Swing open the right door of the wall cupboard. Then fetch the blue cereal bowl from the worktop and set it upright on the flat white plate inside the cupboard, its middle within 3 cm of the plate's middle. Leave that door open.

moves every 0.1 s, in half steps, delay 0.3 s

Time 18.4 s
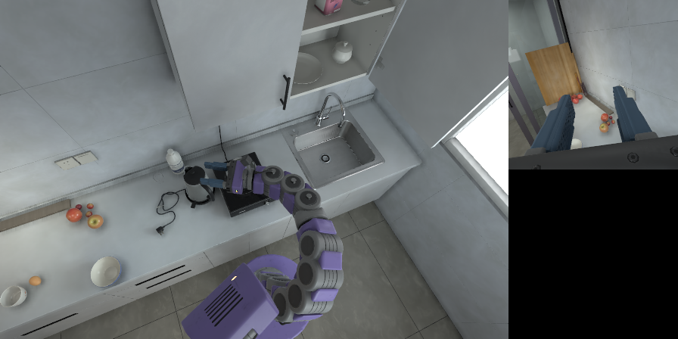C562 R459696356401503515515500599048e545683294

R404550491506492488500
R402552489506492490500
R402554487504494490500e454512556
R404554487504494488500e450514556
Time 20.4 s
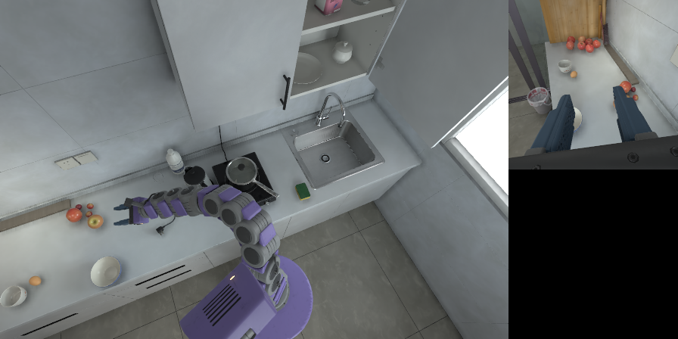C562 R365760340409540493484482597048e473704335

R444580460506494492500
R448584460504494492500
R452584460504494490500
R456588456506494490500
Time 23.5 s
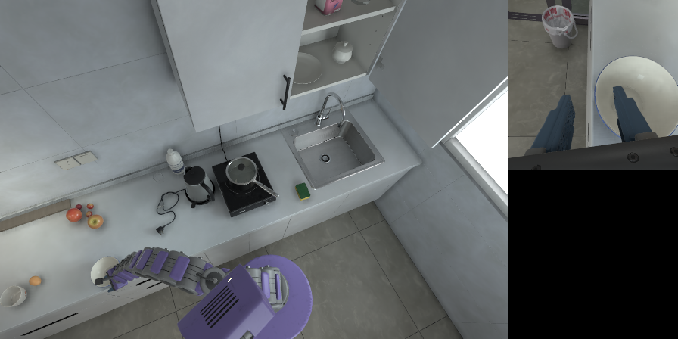C562 R327859289435573481451477584048e405764298

R480548494500500502490
R478540492
R482530492
R494518496
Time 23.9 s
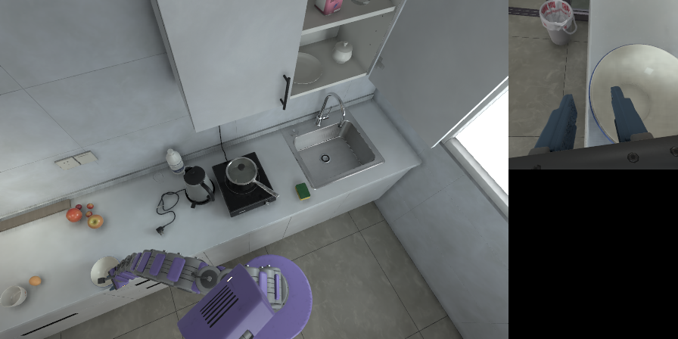C562 R323870291435574481450478584043e402776298

hold
R502494498
R504496500500500500462
R504496500
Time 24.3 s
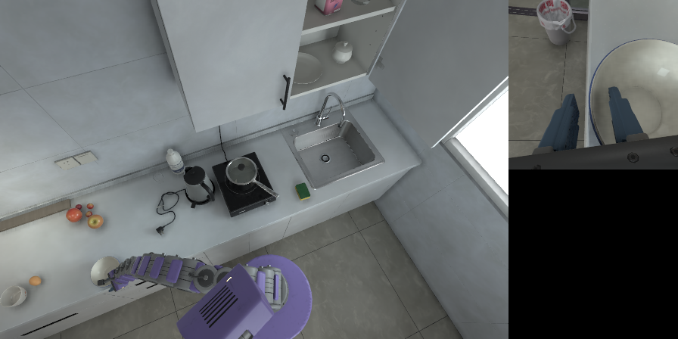C562 R319878289435573481450477584038e399785297

hold
hold
hold
hold
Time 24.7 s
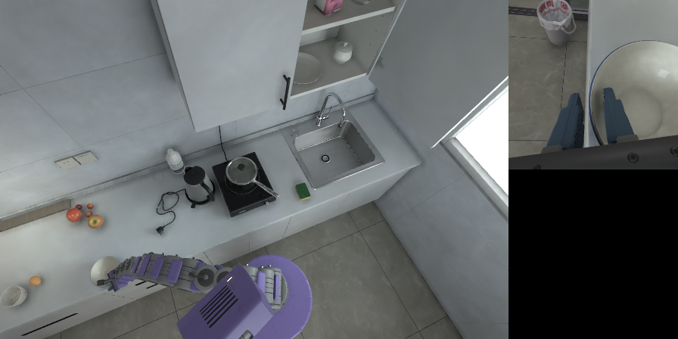C562 R319877289435573481450477584022e399785297

R504492500
R504470500
R504442500
R504412498
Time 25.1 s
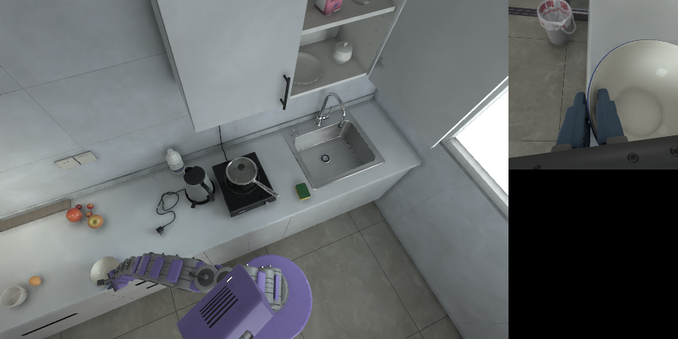C562 R319877289435573481450478584014e399785297

R508394500
R512386510500504500500
R518386518502510500500
R526388528502510502500
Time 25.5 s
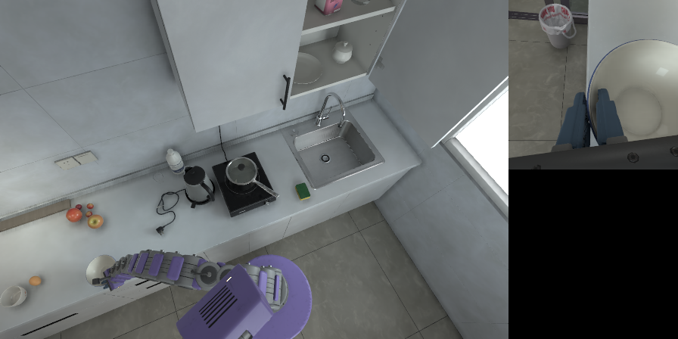C562 R319864289435573481451478584014e400775298

R536396534502510502500
R544404548502510500500
R552412556502510500500
R558420564500510502500e548434540
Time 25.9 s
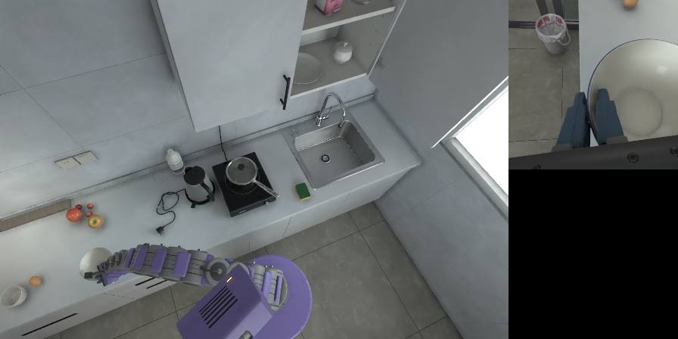C562 R323840294433573485457478587014e405753298

R564432568500510500500
R564436572502510500500
R568442576502510500500
R568440576502510500500
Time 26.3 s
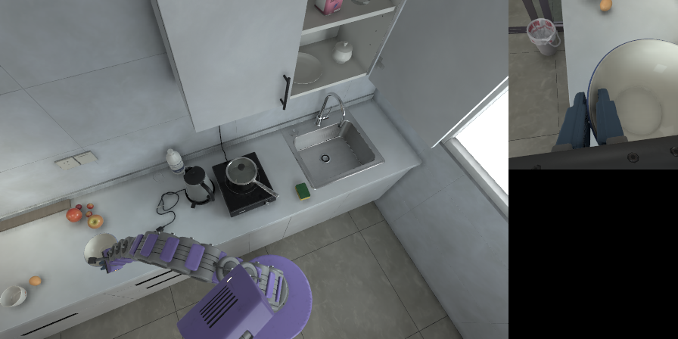C562 R332825305432573490463478590014e416735305

R566442576502510500500
R568442574502510500500
R568446572502510500500
R556450564502508500500
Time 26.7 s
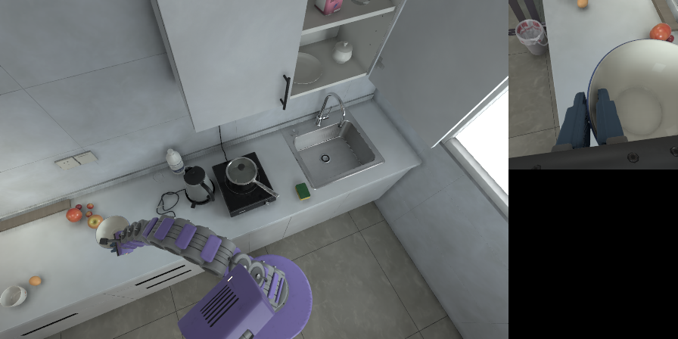C562 R347810324432573496472478593014e429722315

R544460550502506500500
R526478528502504500500
hold
hold
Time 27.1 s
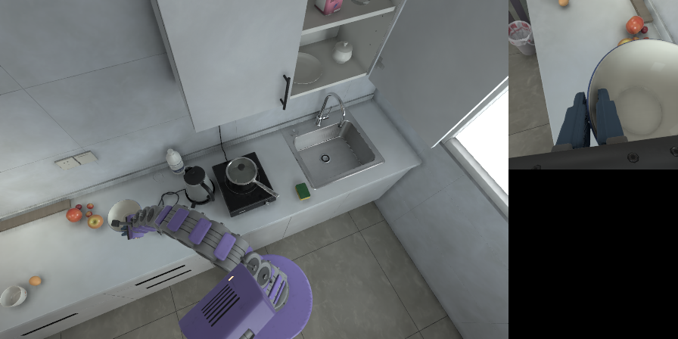C562 R360800339432573501478478595014e441713320

hold
hold
R504488500e498494502
R504476500e498482502
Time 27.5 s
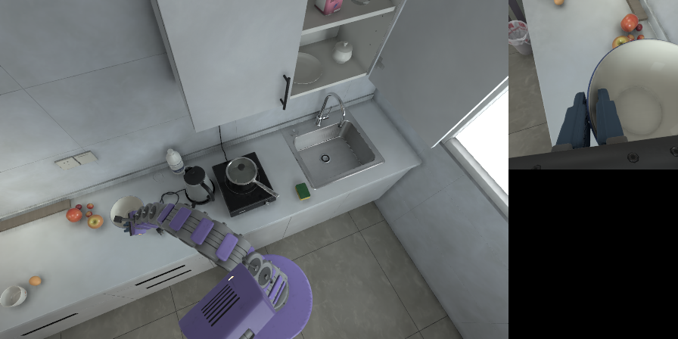C562 R361799341432573502479478595014e443711321

R504464498e498470502
R504454498e498462500
R504444500502500500500e498454494
R504442500e496454492
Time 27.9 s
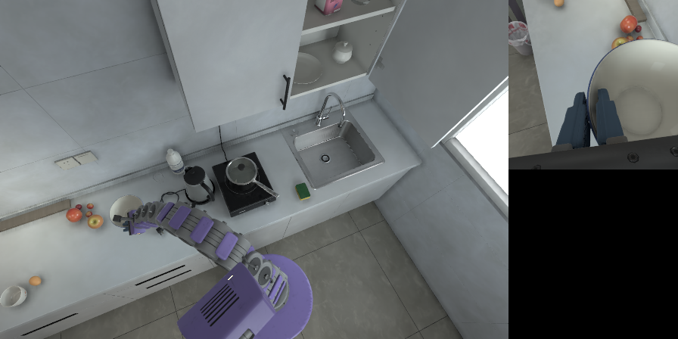C562 R361796341432573502479478595014e443709321

R504448500e496458494
R504454500e496462498
R504454500e496462500
R504454500e496460500
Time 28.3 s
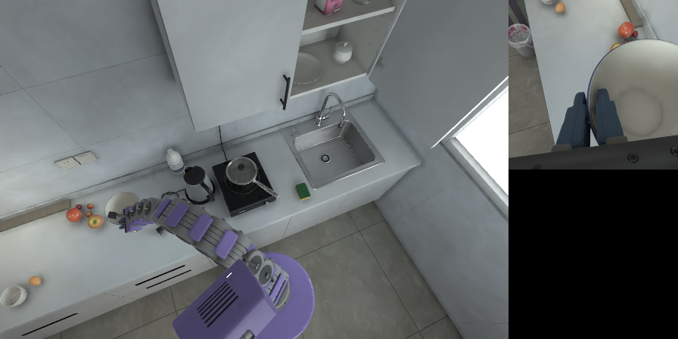C562 R361785341432573502479478595014e444699320

R504450500e496458498
R504452500e496460500
R504454500e496462500
R504456500e496462500
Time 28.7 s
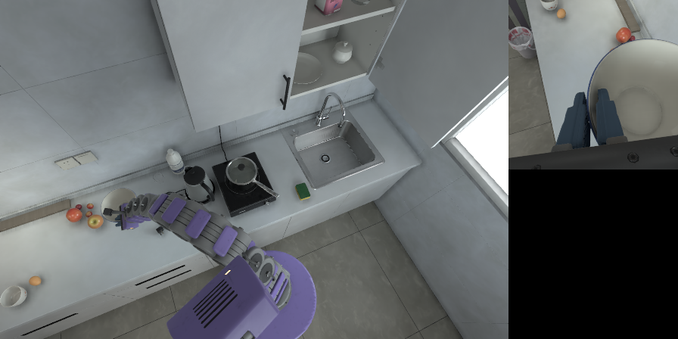C562 R361777341432573502479478595014e444690320

R504454500e496460498
R504452500e496460498
R504456498e496462500
R504464498e496466506
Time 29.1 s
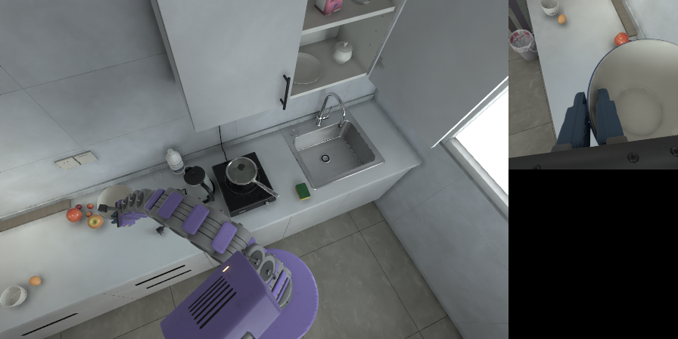C562 R361768341432573502479478595014e444680320

R504476500e494480508
hold
hold
hold
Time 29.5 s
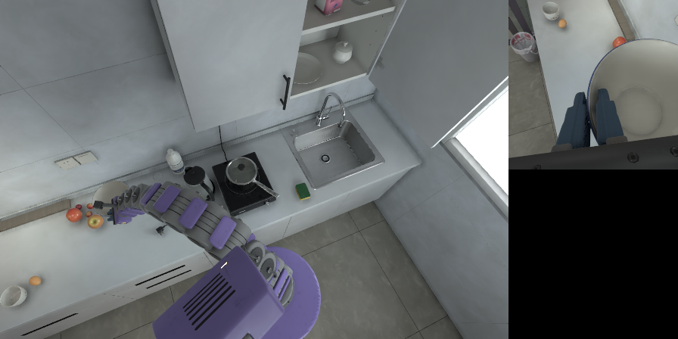C562 R361759341432573502479478595014e444672321

hold
hold
B500498500
B499492500
B496482500
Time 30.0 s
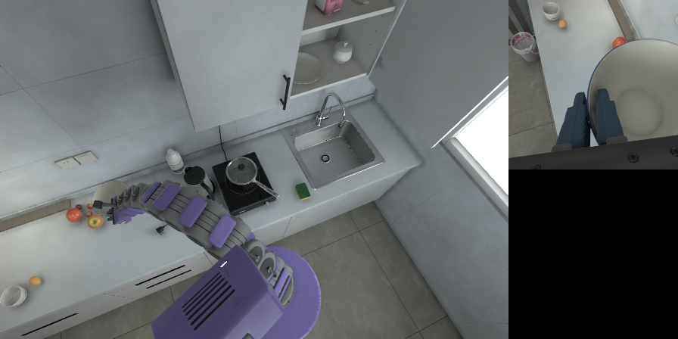C562 R361759341432573502479478595014e444671321

B494471500
B492461500
B491453499
B489446499
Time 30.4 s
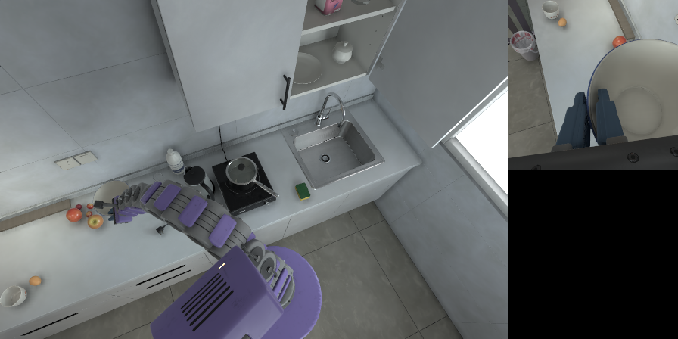C562 R363760342433574502479478595014e447671323

B488441500
B487438500
R502496496 B487437499
B487437499
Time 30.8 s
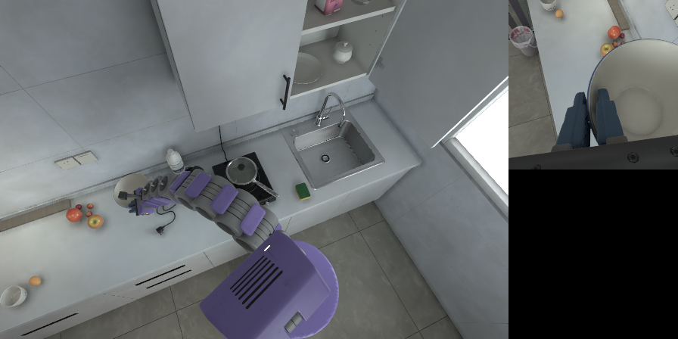C562 R384759351432573502479478595014e468670333

B488439499
B488444499
B490450500
B491457500
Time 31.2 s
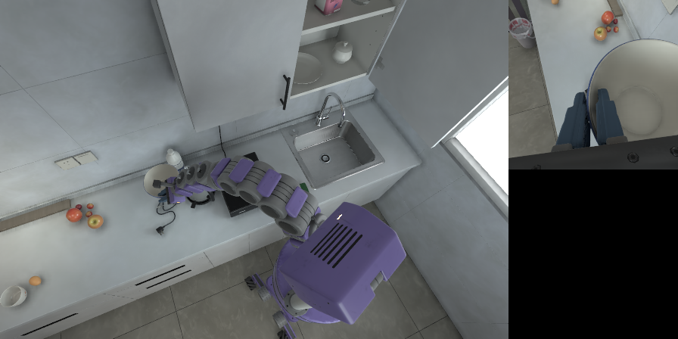C562 R408758360432573502479478595014e493670342

B493466500
B495476499
B498487499
hold
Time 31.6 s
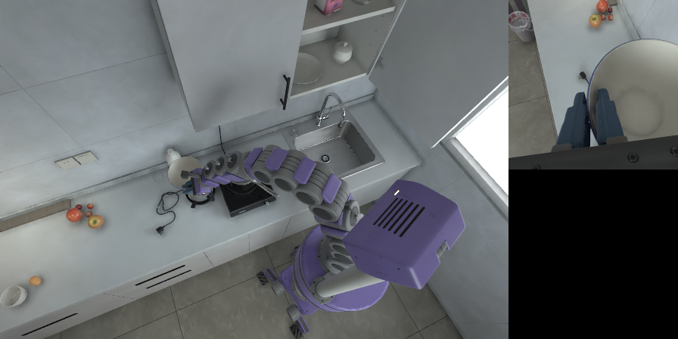C562 R433758370432573502480478595014e513671350

hold
hold
hold
hold
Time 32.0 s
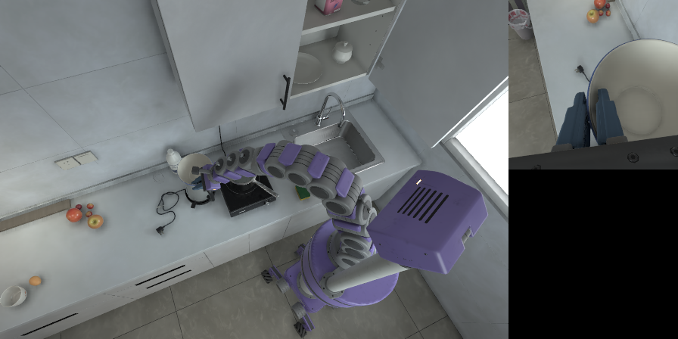C562 R439758374432573502480478595014e519671352

hold
hold
hold
hold
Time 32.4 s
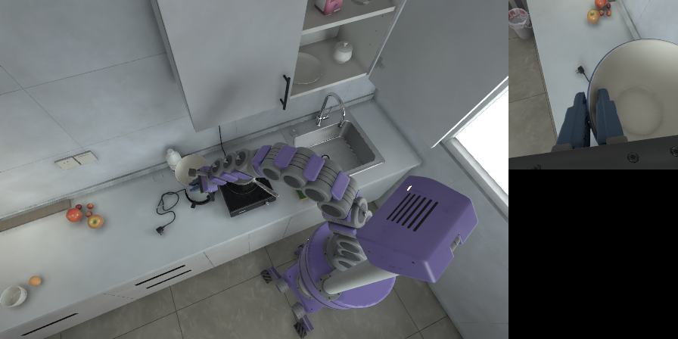C562 R437759372432574503480478595014e520671352

hold
R526486504502502500500
R550474512502506500500
R576462520500508500500
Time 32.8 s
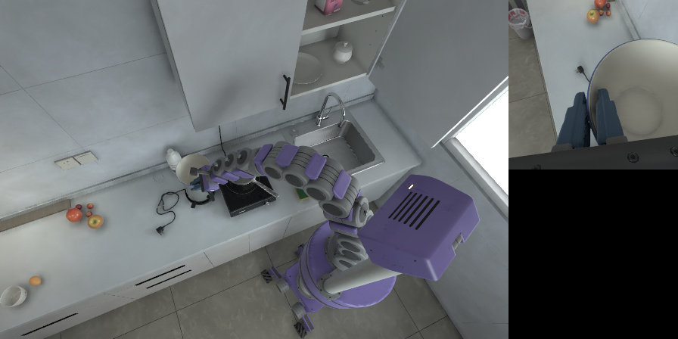C562 R438759373432573503480478595014e520671353

R590458527500508500500
R598454533500510500500
R602454531500512498500
R600452531502512498500
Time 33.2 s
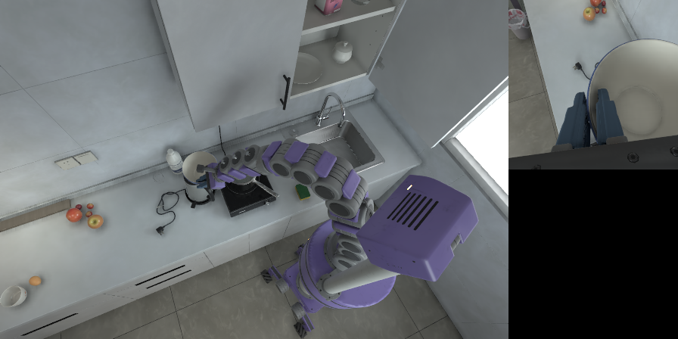C562 R447755375432573505484478596014e529666354

R600454529502510498500
R598452531502510500500
R600454535500510500500e564468480
R600454533500510498500e560470476
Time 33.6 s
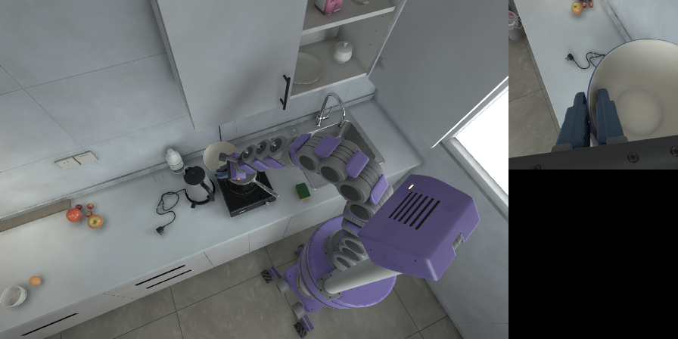C562 R468745382433574510492479597014e546657352

R602456531500512498500e554474472
R602454531502512498500e552474470
R600454531502510498500e548476472
R602452533502512498500e546478474
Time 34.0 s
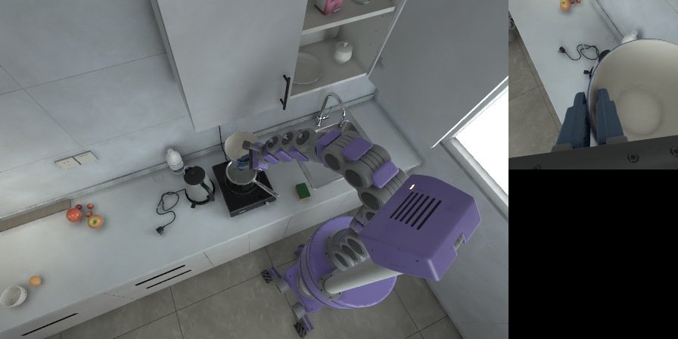C562 R489736389434574515499480598014e561649347

R602452533500512500500
R602454531500510500500
R602454533502510498500
R600452535502512498500
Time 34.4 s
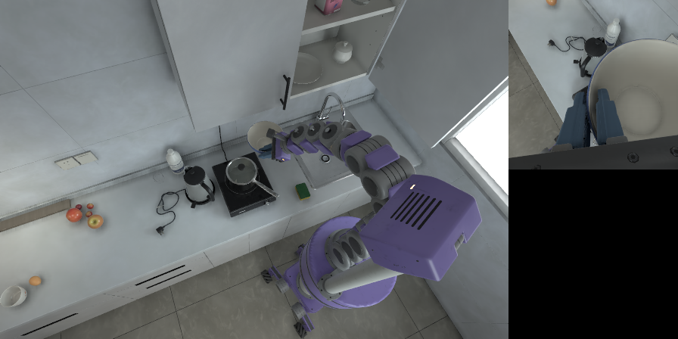C562 R511727395437574521508480598014e574644341

R600454535500512500500
R600456539500512500500
R600456543500512498500
R598454549500512498500e538486520
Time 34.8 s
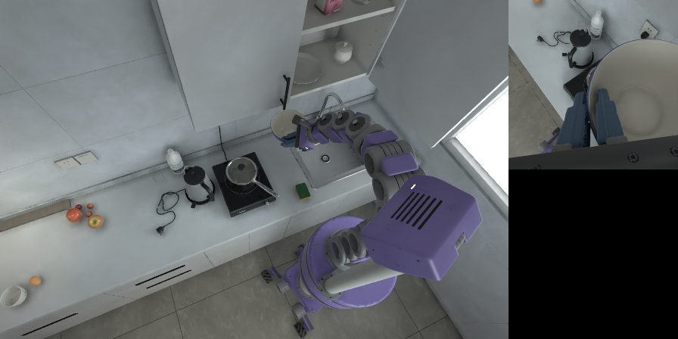C562 R529718401438575525514480597014e582640337

R594456551500512500500e544488528
R592456559502512500500e542490534
R584460562502512500500e538494542
R570462576502512498500e534498556
